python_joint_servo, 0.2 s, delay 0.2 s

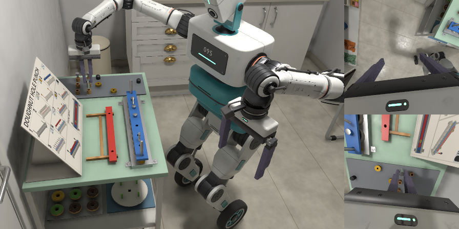R joints 118 59 -122 89 -76 83 -38, 487 -394 104, 0 -1 -100, 89 -45 1, 17. L joints 148 59 -130 80 114 -108 14, 430 449 300, 0 0 -100, 0 -100 0, 128. Torso joints 297. Base. Camera 998 816 972, -50 -59 -64, -79 61 6
right.servo_j([2.059, 1.036, -2.125, 1.552, -1.333, 1.454, -0.668])
right.gripper.move(0.017)
left.servo_j([2.590, 1.036, -2.267, 1.389, 1.989, -1.878, 0.243])
left.gripper.move(0.128)
torso.move(0.297)
base.move(0.000, 0.000, 0.000)

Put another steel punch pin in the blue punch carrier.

right.servo_j([2.050, 0.903, -2.065, 1.712, -1.297, 1.430, -0.385])
right.gripper.move(0.013)
left.servo_j([2.591, 1.036, -2.266, 1.388, 1.990, -1.878, 0.243])
